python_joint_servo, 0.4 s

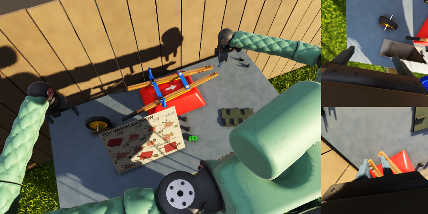R joints 62 53 -72 102 -107 88 -20, 766 -309 208, 0 0 -100, -92 39 0, 34. L joints 86 85 -85 111 90 -92 25, 628 601 403, 0 0 -100, 0 -100 0, 110. Torso joints 793. Base. Camera -5 283 1303, 49 -11 -87, -35 -93 -8
right.servo_j([1.085, 0.919, -1.264, 1.777, -1.871, 1.536, -0.352])
right.gripper.move(0.034)
left.servo_j([1.510, 1.489, -1.477, 1.930, 1.574, -1.598, 0.441])
left.gripper.move(0.110)
torso.move(0.793)
base.move(0.000, 0.000, 0.000)

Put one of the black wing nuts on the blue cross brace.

right.servo_j([1.092, 1.030, -1.260, 1.684, -1.832, 1.486, -0.867])
left.servo_j([1.509, 1.489, -1.478, 1.929, 1.574, -1.598, 0.439])
